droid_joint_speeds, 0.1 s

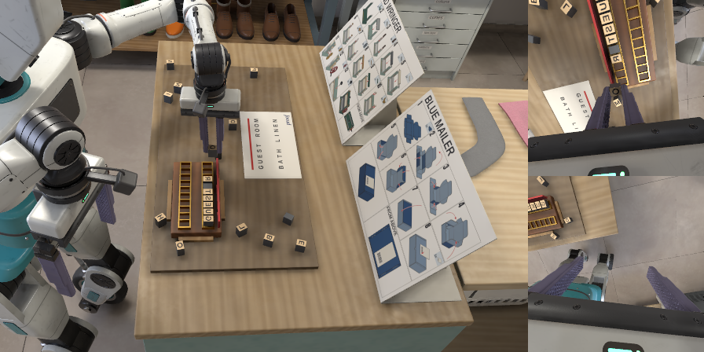R joints 142 49 -102 112 -49 103 -116, 328 -212 1177, 0 0 -100, 0 -100 0, 128. L joints 93 56 -80 120 95 -99 -12, 393 231 997, 5 1 -100, -97 -23 -5, 21. Torso joints 361. Base. Camera 639 -565 1893, -9 64 -76, 96 25 10

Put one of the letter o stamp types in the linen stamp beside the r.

[-0.01, 0.00, 0.00, 0.02, -0.01, -0.02, 0.01, 0.00, -0.15, -0.28, -0.11, 0.06, -0.23, 0.14, 0.55, 0.87, 0.008, 0.000, 0.000, 0.00]
